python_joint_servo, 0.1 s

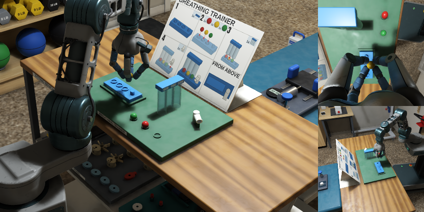R joints -7 -31 24 88 0 69 -106, 553 277 137, 0 -1 -100, -80 60 0, 19, tips 0 -20 156, 19 0 157, 0 19 157, -19 0 157. Torso joints 534. Camera -203 -1054 1035, 46 69 -56, 84 -54 2
arm.servo_j([-0.128, -0.537, 0.416, 1.534, 0.008, 1.198, -1.842])
arm.gripper.move(0.019)
arm.move_thumb(0.000, -0.020, 0.156)
arm.move_index(0.019, 0.000, 0.157)
arm.move_middle(0.000, 0.019, 0.157)
arm.move_ring(-0.019, 0.000, 0.157)
torso.move(0.534)

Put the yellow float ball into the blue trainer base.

arm.servo_j([-0.223, -0.499, 0.537, 1.375, 0.006, 1.230, -1.785])
arm.gripper.move(0.005)
arm.move_thumb(0.000, -0.018, 0.155)
arm.move_index(0.013, 0.000, 0.154)
arm.move_middle(0.000, 0.013, 0.154)
arm.move_ring(-0.013, 0.000, 0.154)
